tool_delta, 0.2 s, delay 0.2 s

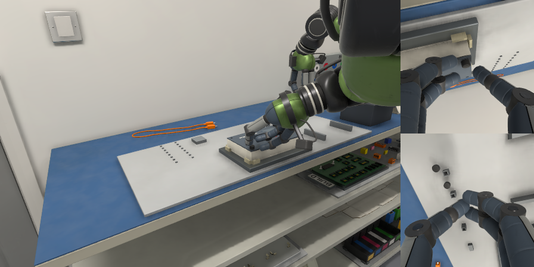R 323 203 818, 0 100 0, 34 0 -94, 0, tips 0 -6 145, 12 3 146, -12 3 146. L 115 230 525, -44 73 52, -89 -30 -34, 17, tips 0 16 146, 12 -20 148, -12 -15 146. Base. Camera 308, -3 36 93, 100 7 0

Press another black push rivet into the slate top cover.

R500500500t500502499i500499499m500499500 L491490501516534500498t500500500i500504499m500499500 B500500500
